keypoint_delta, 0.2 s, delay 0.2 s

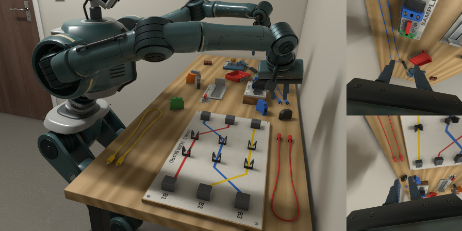R 314 320 777, 27 86 43, -94 13 32, 22. L 390 316 1259, 21 87 45, -95 7 31, 48. Base. Camera 498, 0 45 89, 100 -1 0

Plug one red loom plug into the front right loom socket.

R499500500501500499501500499 L499499500500500500500500499 B519517512
